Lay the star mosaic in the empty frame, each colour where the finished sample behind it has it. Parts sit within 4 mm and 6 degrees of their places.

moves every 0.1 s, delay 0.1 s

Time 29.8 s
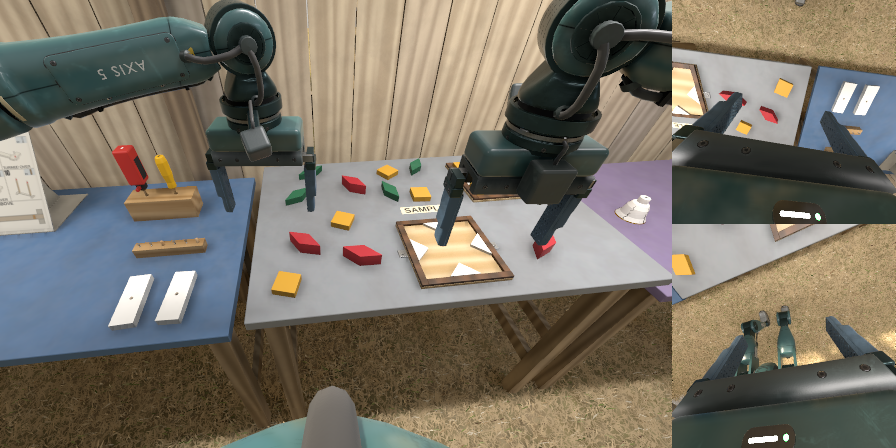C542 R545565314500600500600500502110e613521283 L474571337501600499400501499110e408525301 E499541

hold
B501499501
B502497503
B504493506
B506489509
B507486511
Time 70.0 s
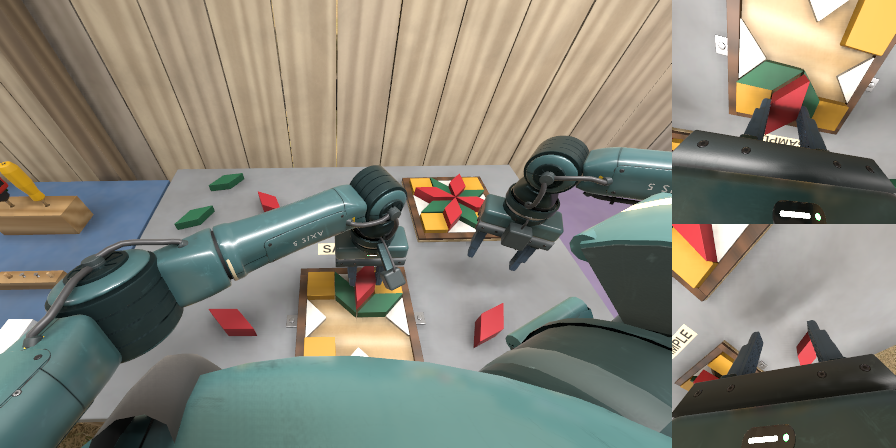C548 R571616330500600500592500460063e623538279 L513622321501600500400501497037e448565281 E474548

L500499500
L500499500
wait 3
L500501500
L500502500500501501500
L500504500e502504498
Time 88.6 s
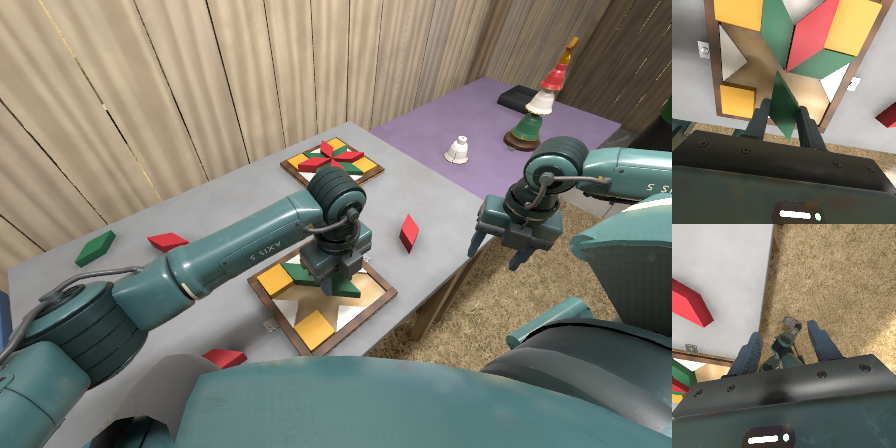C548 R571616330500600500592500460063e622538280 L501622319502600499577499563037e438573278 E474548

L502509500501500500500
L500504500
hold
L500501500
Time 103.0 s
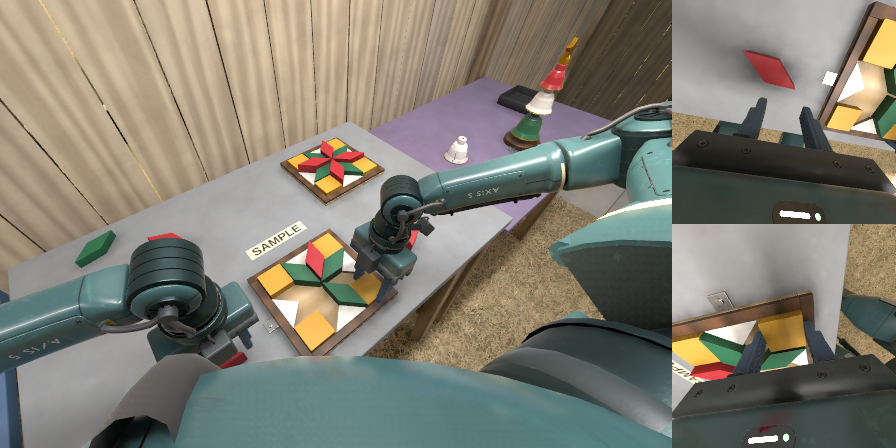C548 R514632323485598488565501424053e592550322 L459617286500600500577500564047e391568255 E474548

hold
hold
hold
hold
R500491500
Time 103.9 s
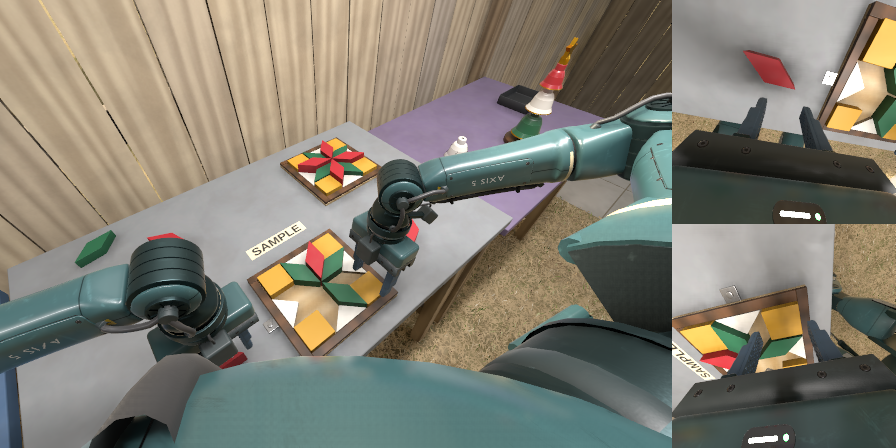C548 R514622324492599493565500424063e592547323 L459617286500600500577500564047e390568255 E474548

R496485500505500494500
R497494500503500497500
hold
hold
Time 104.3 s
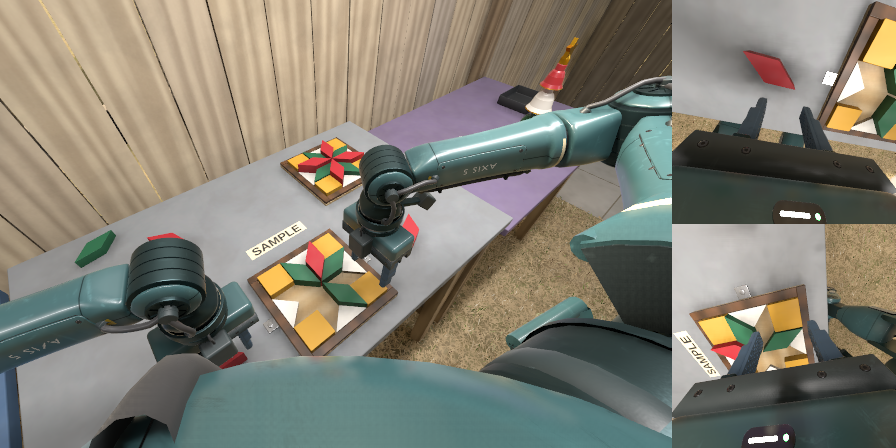C548 R513616324499600501564501424063e587545326 L459617286500600500577500564047e391568255 E474548

hold
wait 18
R496494498500500500490 L495494500
R489489494 L487489499
R475489487 L470489499
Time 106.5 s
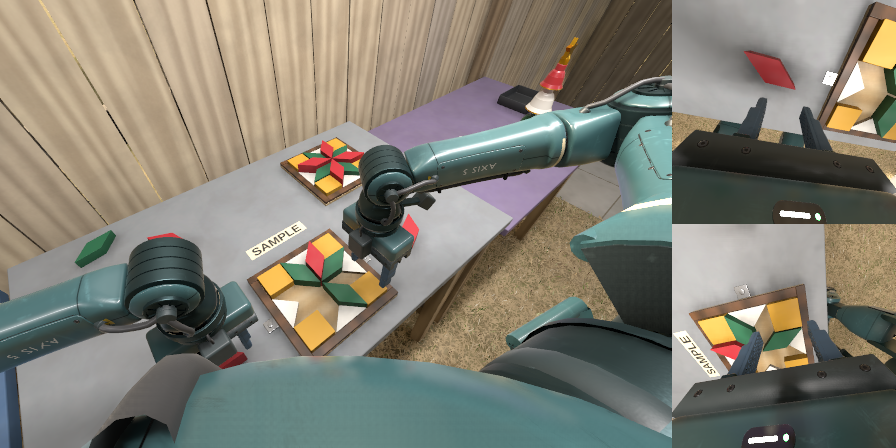C549 R513615323499600501564501424059e587545326 L458616285500600500577500564047e390568255 E474548

R461493480 L454493499
R450496475 L442498498
R446499472500501499500e436505519 L438501498
R445500471e430505512 L436503498
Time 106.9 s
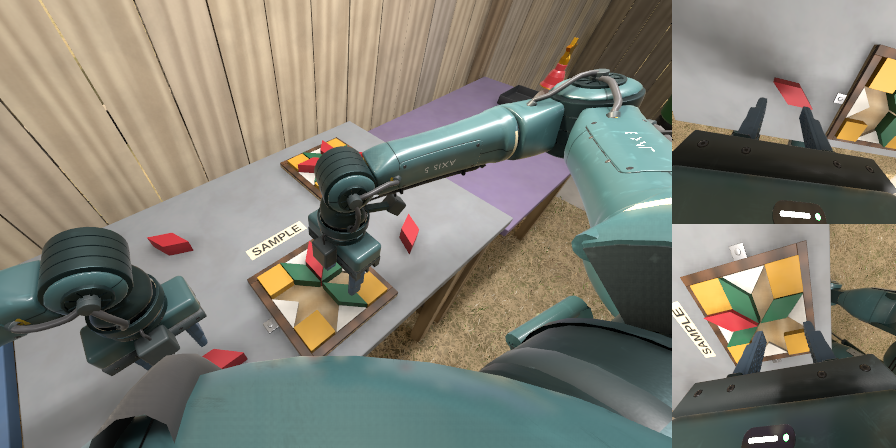C548 R497612315499600501564501424053e570546334 L440612285500600500577500564047e379562241 E474548

R445500471e433505505 L437505498
R445500470 L436506498
R445501470 L437505498
R445504471 L444504498
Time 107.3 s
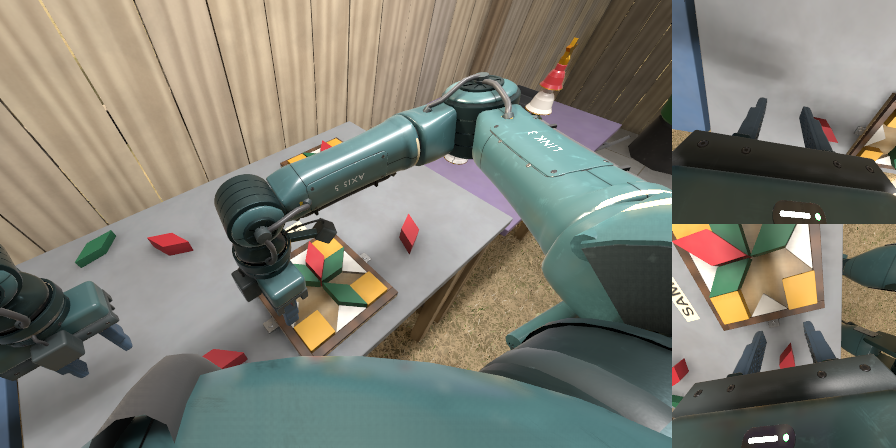C548 R473612302501600500564500423053e539548336 L411614284500600500577500564047e370557221 E474548

R448509473500501501500 L453504498
R459519479 L467503499
R473527486 L479501500
R486525494 L490500500
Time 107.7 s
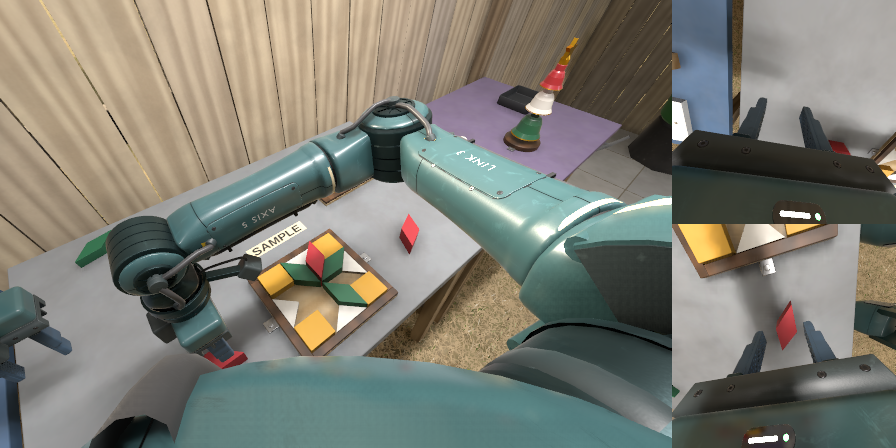C548 R451616290501600500563500422053e515553329 L391616283501600500577499564047e369554211 E474548

R496518499
R500510500
R501505500
hold
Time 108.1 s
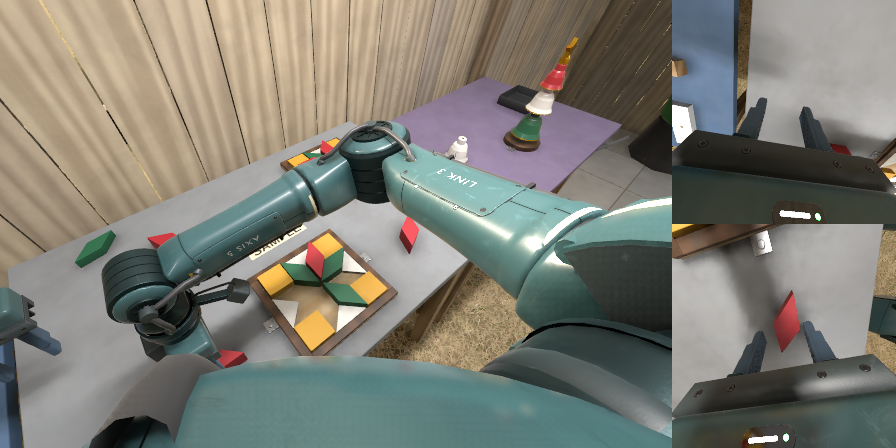C548 R447624288500600500563500422053e511557326 L388616283500600500577500564047e369553210 E474548

hold
hold
R500505499
R500511497
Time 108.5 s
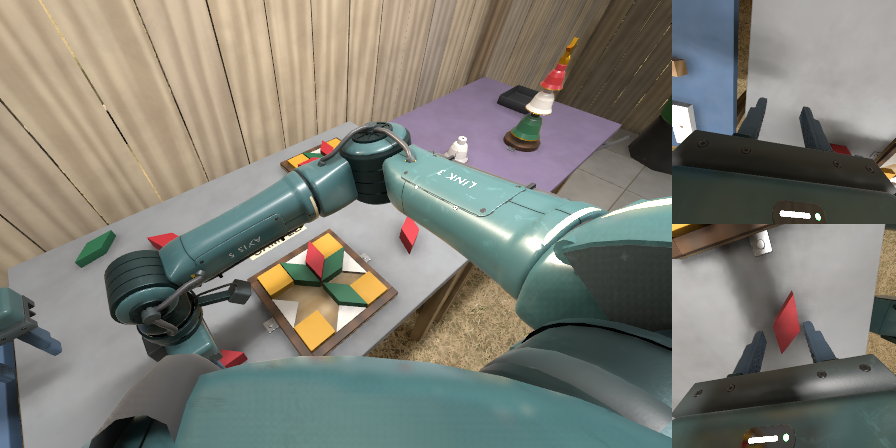C548 R447625288500600500563500422053e511558326 L388616283500600500577500564047e369553211 E474548

R500513497
R501511499500501500460
R501507500500501500460
R500503500500500500460
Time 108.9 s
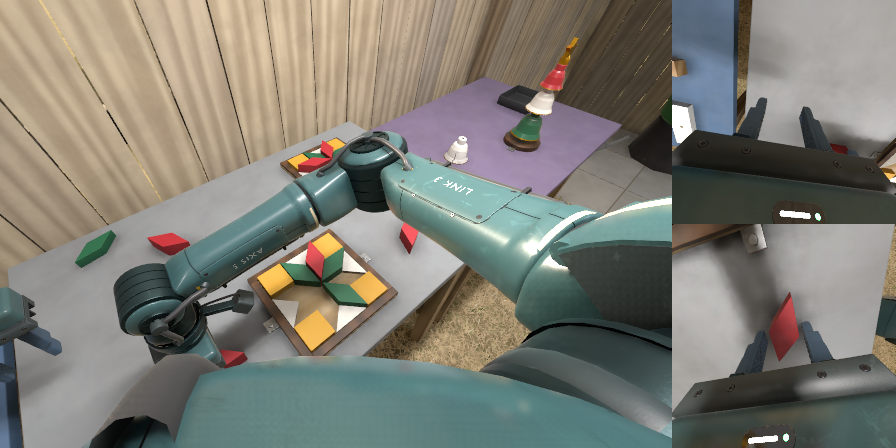C548 R447630287500600500562500422045e511560325 L388616283500600500577500564047e369553211 E474548

R500501500500500500460
R500500500
hold
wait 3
R500491500
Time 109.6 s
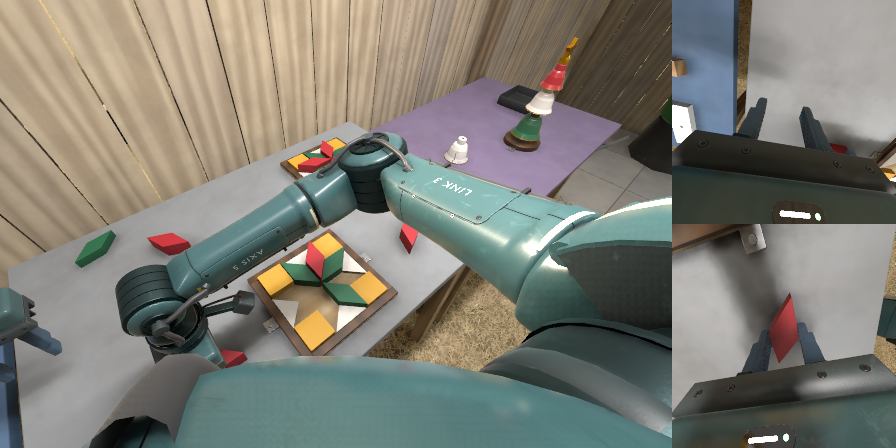C548 R447630287500600500562500422037e511560325 L388616283500600500577500564047e369553211 E474548

R502480502
R511471508
R521468516
R533474526500499500500
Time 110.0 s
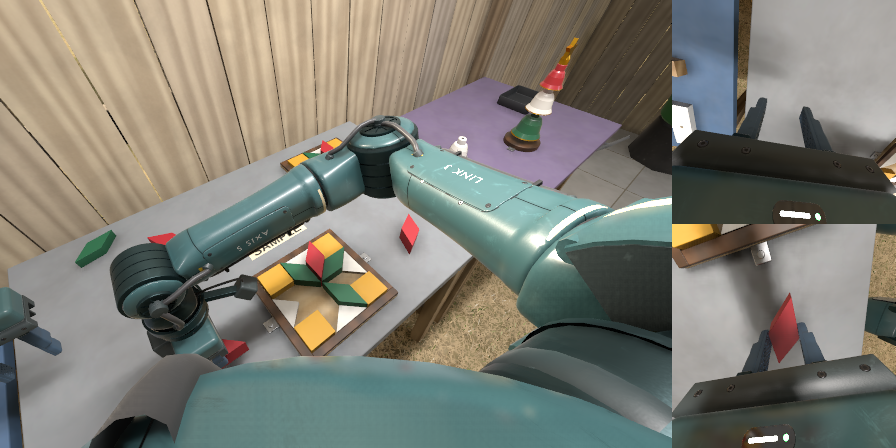C548 R451621289499600500562500422037e514556327 L388616283500600500577500564047e369553211 E474548

R544484533
R549493536
R550499537
R550501538500499499500
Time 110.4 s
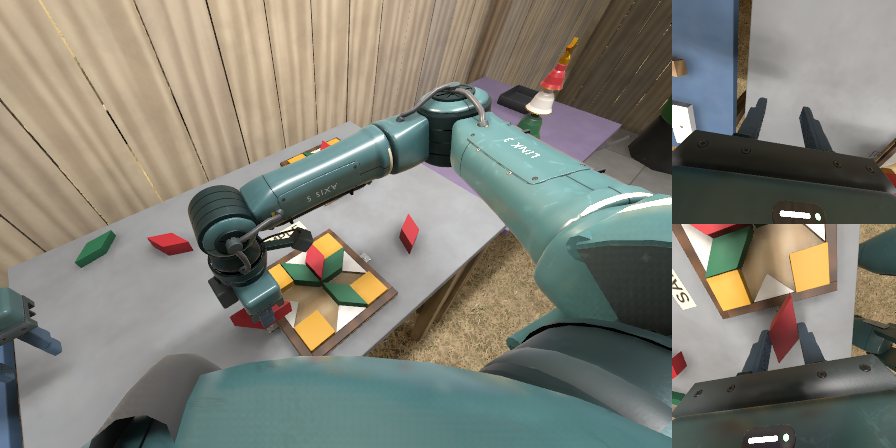C548 R470615304499600500563501422037e535550335 L388616283500600500577500564047e369553210 E474548

R549500537
R549500537
R547502536
R540504530e543493489
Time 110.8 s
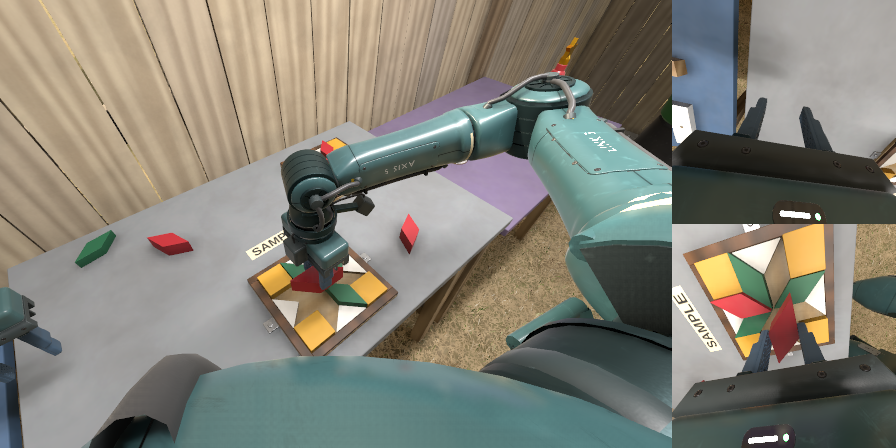C548 R492615321500600501564501423037e562547335 L388616283500600500577500564047e369553211 E474548

R531507523500499500500
R518510513
R507511505
R501508502
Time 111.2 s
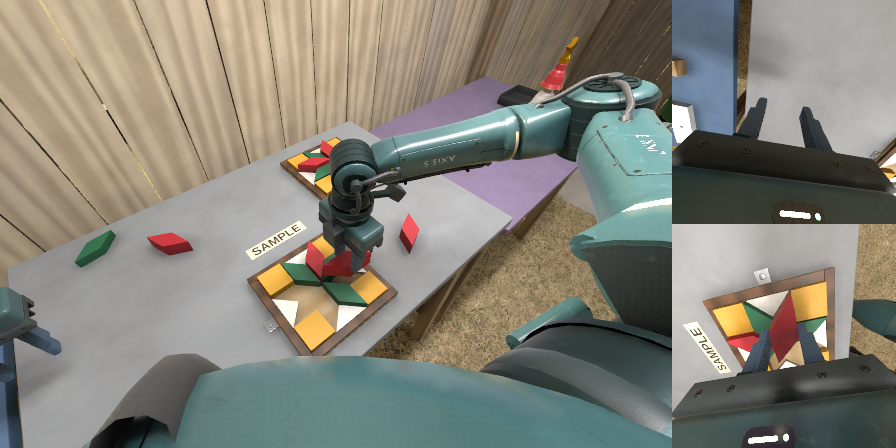C548 R503618330500600500564501423037e577546331 L388616283500600500577500564047e369553211 E474548

R500504501
R500502500
hold
hold
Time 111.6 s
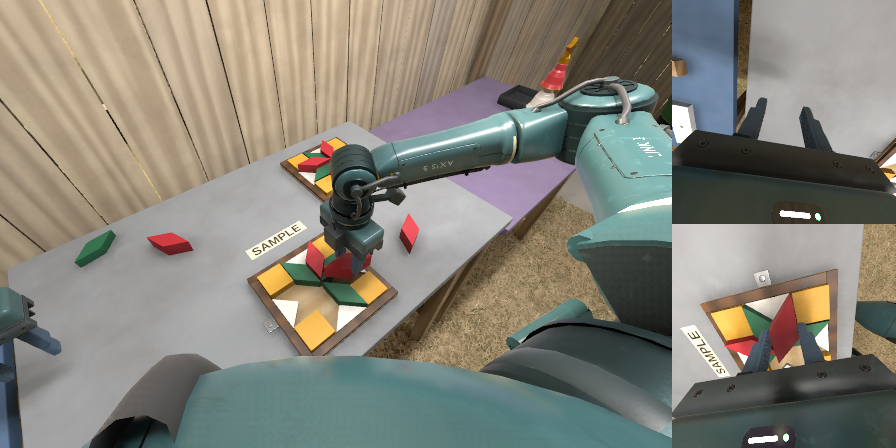C548 R503620330500600501564501423037e577547331 L388616283500600500577500564047e369553211 E474548

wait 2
R499501499
R498502498500501499500
R498504498
R498504498
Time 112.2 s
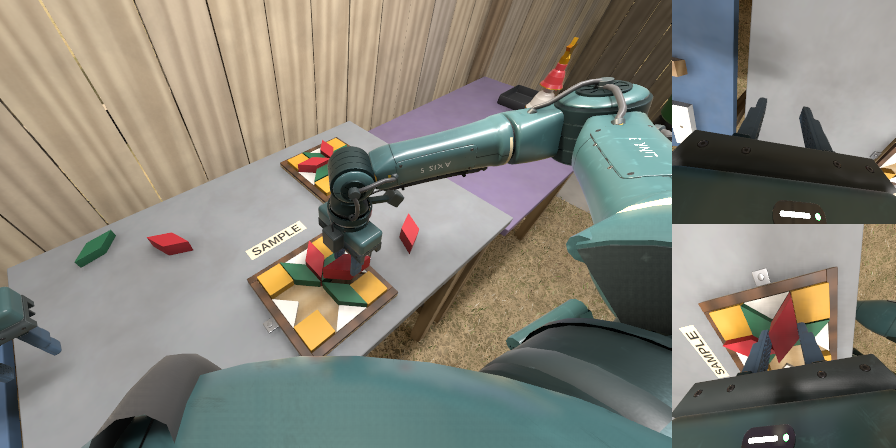C548 R503621330500600501564500423037e576547331 L388616283500600500577500564047e369553211 E474548

R499504499
R500505500
R500505500
R499505499
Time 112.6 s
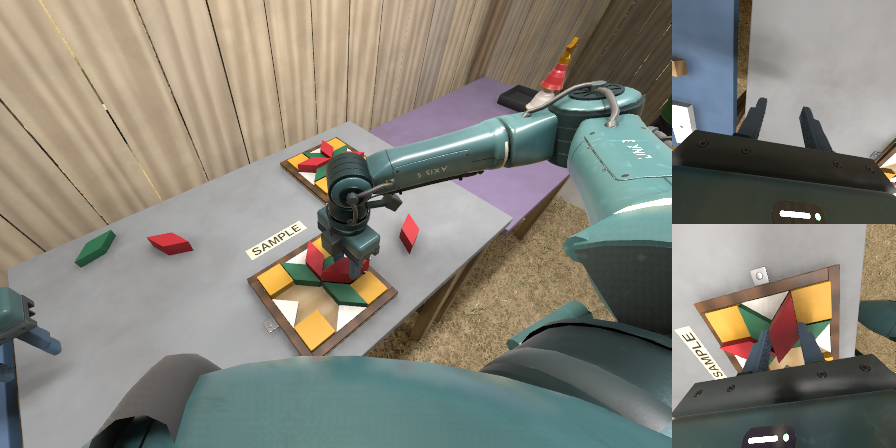C548 R503623329501600501564500423037e575548332 L388616283500600500577500564047e369553211 E474548

R499505499
R499505499
R499505500
R499505500
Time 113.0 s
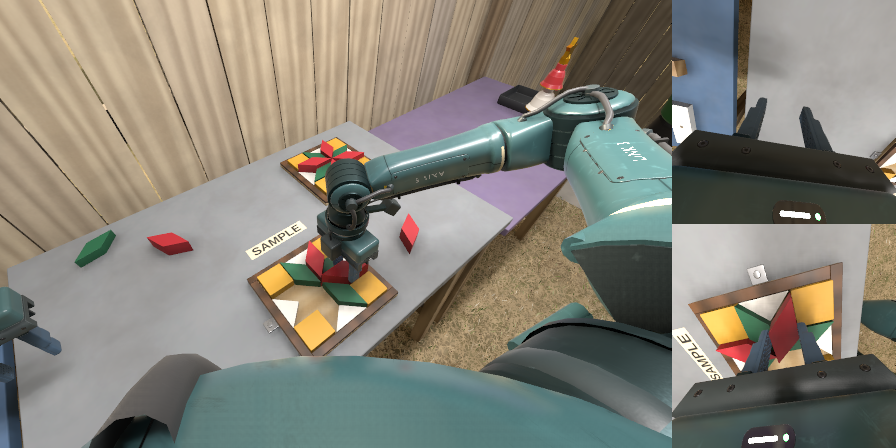C548 R502625329500600501564500423037e575549332 L388616283500600500577500564047e369553211 E474548

R500506500
R501506500
R500504500
R500502500
